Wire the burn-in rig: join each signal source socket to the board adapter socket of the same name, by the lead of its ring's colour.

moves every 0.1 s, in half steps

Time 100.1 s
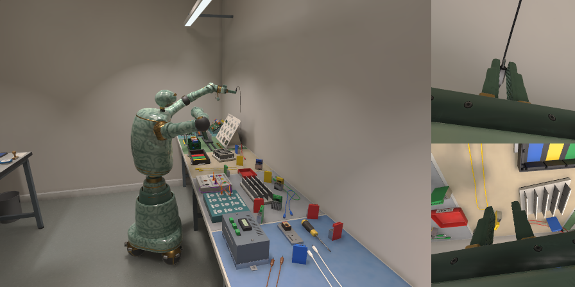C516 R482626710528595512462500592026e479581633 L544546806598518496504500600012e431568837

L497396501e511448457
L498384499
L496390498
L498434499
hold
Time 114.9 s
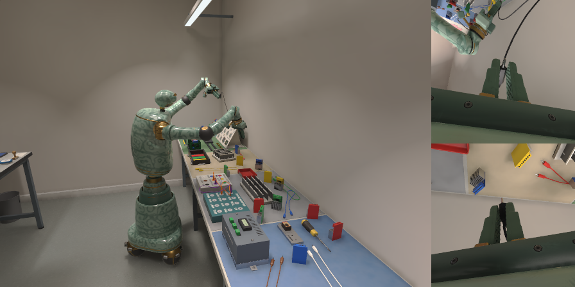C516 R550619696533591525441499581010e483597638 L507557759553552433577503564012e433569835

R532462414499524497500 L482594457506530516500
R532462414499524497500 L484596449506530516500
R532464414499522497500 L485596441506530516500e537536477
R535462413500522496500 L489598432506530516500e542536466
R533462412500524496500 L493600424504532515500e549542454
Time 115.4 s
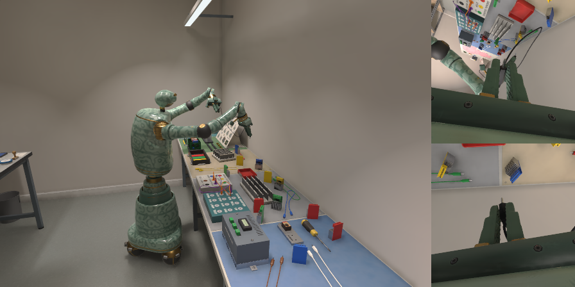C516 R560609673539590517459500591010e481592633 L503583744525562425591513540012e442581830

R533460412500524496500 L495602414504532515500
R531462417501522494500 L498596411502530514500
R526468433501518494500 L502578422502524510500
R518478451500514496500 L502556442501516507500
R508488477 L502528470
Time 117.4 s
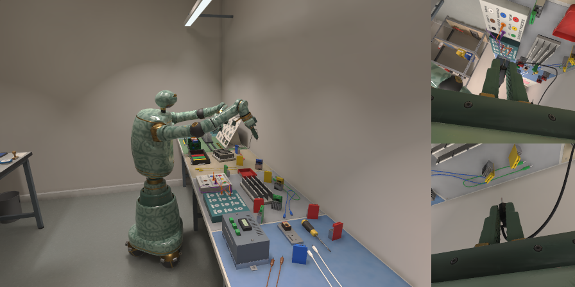C516 R560600618546589503492501600010e471586612 L506608697486565425597523502012e471593793

B505473430
B505472428
B505473429
B505475434
B505478442
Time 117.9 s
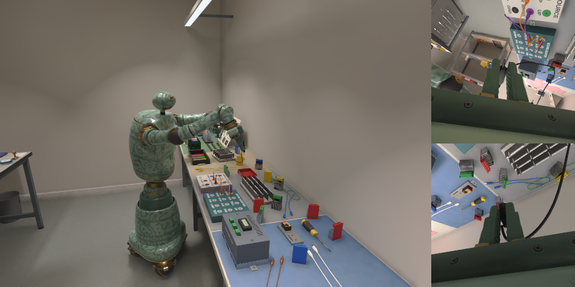C516 R532600559545589491519501598010e444586577 L501608648467565431594523477012e492593751

B504482454
B503487467
B502493482
hold
hold
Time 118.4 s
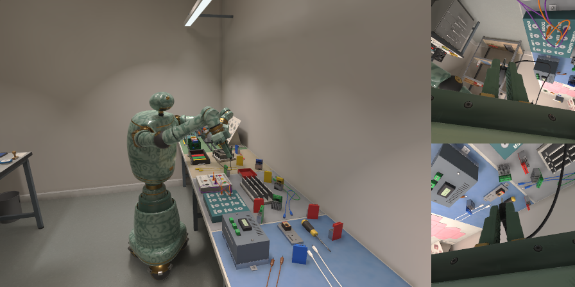C516 R516600537544589486529500596010e431586565 L495608630460565435591523467012e498593733

R498496504
hold
hold
hold
hold
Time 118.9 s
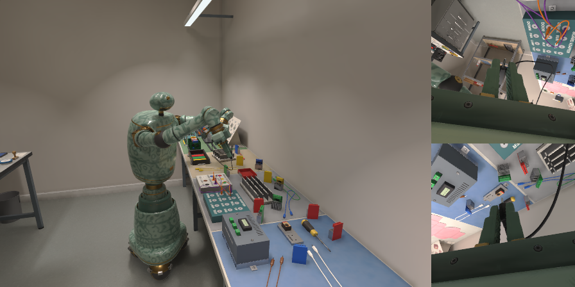C516 R516600538544589486529501596010e431586565 L495608630460565435592523467012e498593733

hold
hold
hold
hold
hold
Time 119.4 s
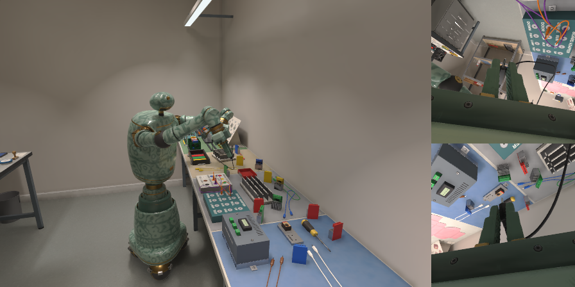C516 R516600538544589486529501596010e431586565 L495608630460565435592523467012e498593733

hold
hold
hold
R498540499 L514512502494496499500
R496582498 L532526506485492500500
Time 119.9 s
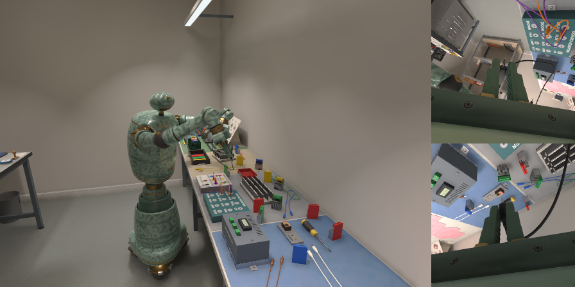C516 R516603538544589486529501596010e430588564 L496608631461564433592522468012e498594734

R497610497 L546536505475490497500
R497616497 L552540506469486497500
R496620498 L552538506470486498500
R496620498 L548534506474486499500
R496620498 L537528506481490498500
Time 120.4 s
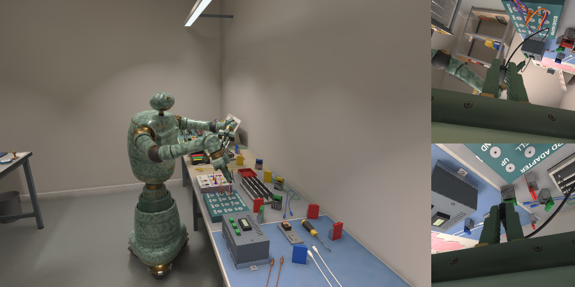C516 R516635537544589485529501596010e423605558 L510619632471546416596513474012e498612743

R496618500 L524520504487494499500
R496602500 L512510503494496499500
R497580501e493528501 L504502502
R499556502
R498536499
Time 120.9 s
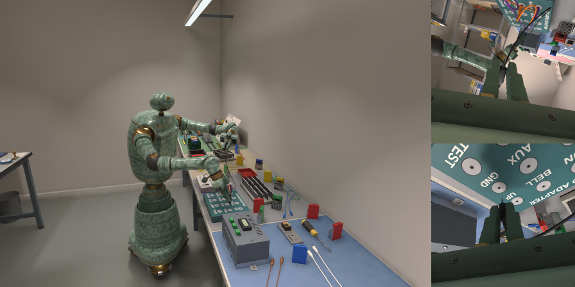C516 R516660536544589485529501596010e421615558 L514622633474541412597511477012e497616744

R497518501
hold
hold
R500498500502498501500
R500498500
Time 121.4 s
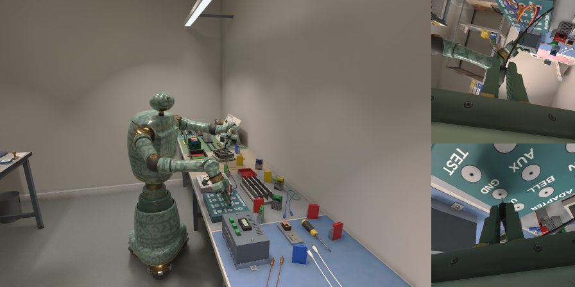C516 R516663536544589486529501596010e421616558 L514622633474541412597511477012e497616744

hold
hold
hold
hold
hold
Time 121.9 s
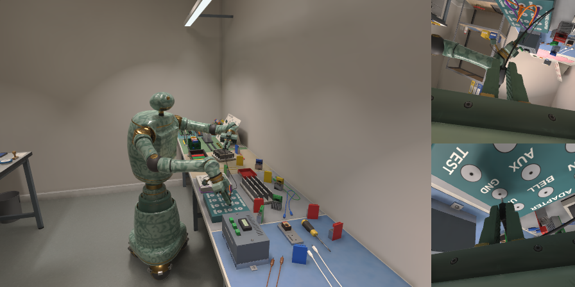C516 R516663536544589486528501596010e421616559 L514622633474541412597511477012e497616744

R499500497
R501502494
R502506496
R500508500
R499512502
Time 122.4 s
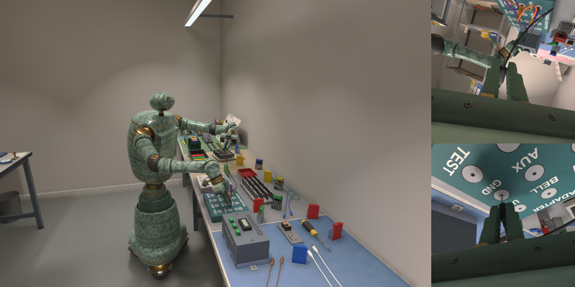C516 R516665535544589486528501596010e421617559 L514622633474541412597511477012e497616744

R499516502
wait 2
R500502500
hold
R500502500
R500506500
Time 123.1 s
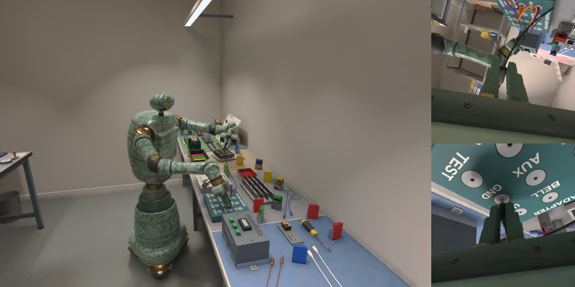C516 R516666536544589486528501596010e421618559 L514622633474541412597511477012e497616744

R500512500
R503524499
R503532499501500503500
R503530499
R503524499
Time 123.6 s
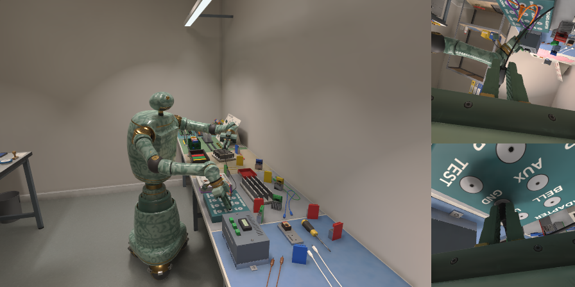C516 R516669536544589486529500596010e422619560 L513621633474541412597511477012e497616744

hold
hold
R501510498499500502500
R500500500500500500517
R500496500
hold
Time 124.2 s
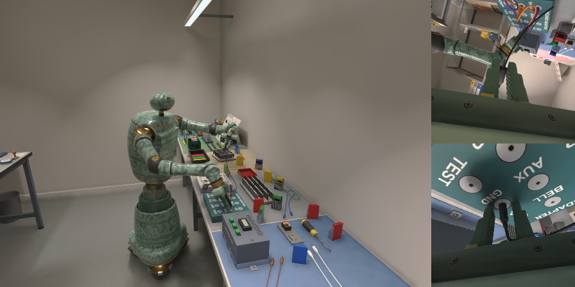C516 R516669535544589487529500596027e421619559 L514622633474541412597511477012e497616744

hold
R497490501498500499513
R500452500
R500408500500500500500
R498378504502500501500
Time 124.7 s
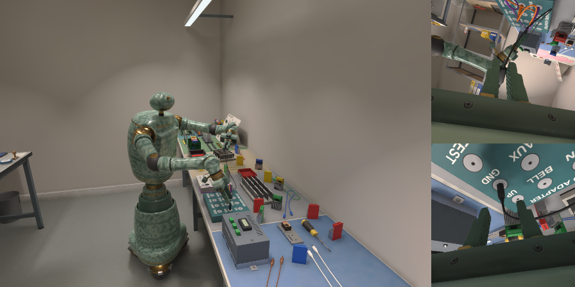C516 R516655536544589486529501596040e421615558 L514622633474541412597511477012e497616744

R496370509504500502500
R488378536510500502500e502444495
R478396567517498506500e496448494
R467424597522498505500
R463454621525496507500
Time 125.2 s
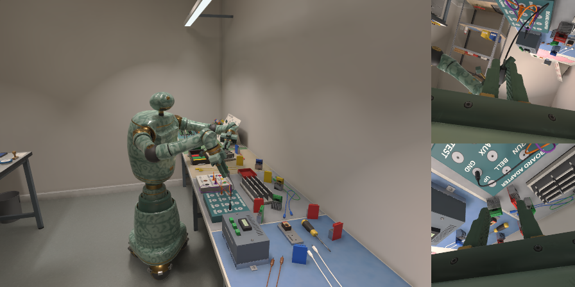C516 R511628552542591499528489595040e420602556 L514622633474541412597511477012e497616744

R458474632529496509500
R456480636528496511500
R455480638528496511500
R457480639528496511500 L496502494
R458480637528496511500 L487516461
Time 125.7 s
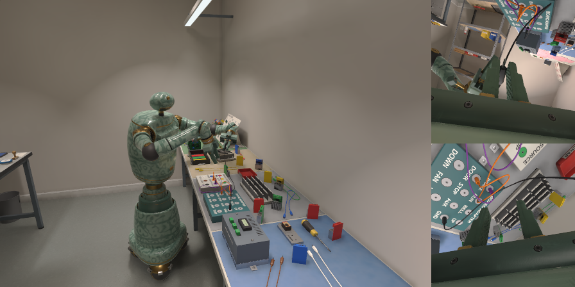C516 R499622589534591522526468591040e417599555 L513622631474541412597511477012e497616744

R461480636526496510500 L477532430
R477488630521496507500 L474536422501500498500e493508438
R497496619513498506500 L477530435e492504444
R524508579507498503500 L486516463e495502467
R541516530
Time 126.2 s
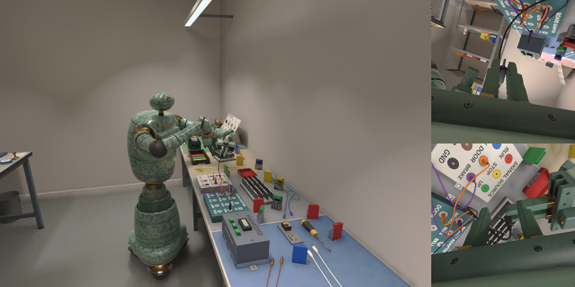C516 R499621616529589534526459587040e426598560 L508629616474541413597511477012e495619730

R531514503 L499500497
hold
hold
hold
hold
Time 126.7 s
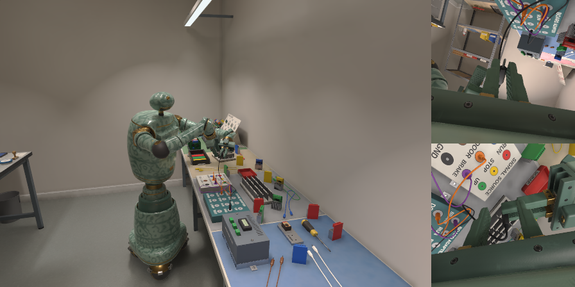C516 R502622616529589534526458587040e428599561 L508630616474541413597511477012e495618730

R519506497500500500487
R536512494
R536514492
R527510494
R512502497
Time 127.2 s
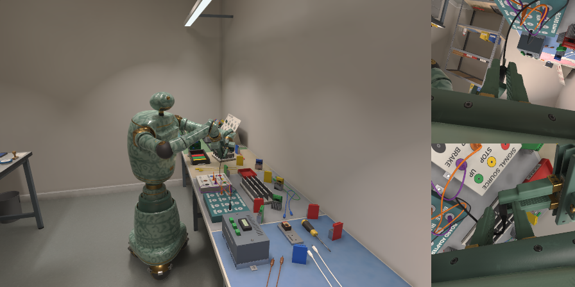C516 R509625614529589535526458587027e433600564 L509630616474541413597511477012e495618730

R503498499500500500473
hold
hold
hold
L499498502500502500515
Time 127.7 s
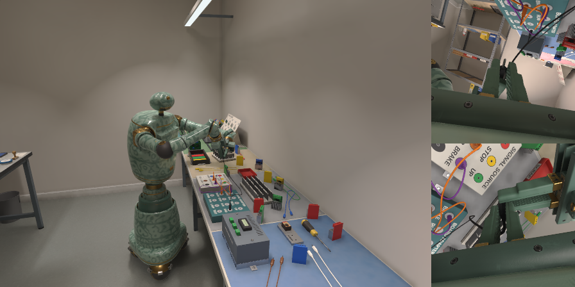C516 R510625614529589535526458587010e433600564 L508630616474541413597511477012e495618730

hold
hold
hold
L500496504
L507486529
